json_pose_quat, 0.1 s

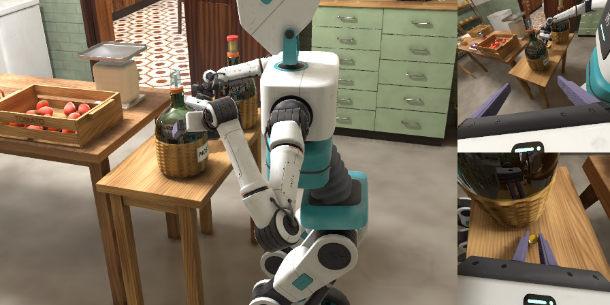R 503 -329 769, 25 52 -82, 90 -44 0, 24. L 297 215 1060, 43 -71 -55, -89 -45 -11, 128. Base. Camera -104 1563 1693, 21 -87 -45, -98 -21 -5
{"right": {"position": [0.503, -0.329, 0.769], "rotation": [0.160, -0.808, -0.506, -0.254], "gripper": 0.024}, "left": {"position": [0.297, 0.215, 1.060], "rotation": [0.204, 0.737, -0.482, 0.428], "gripper": 0.128}, "base": [0.000, 0.000, 0.000]}

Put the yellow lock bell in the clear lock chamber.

{"right": {"position": [0.503, -0.329, 0.773], "gripper": 0.015}}
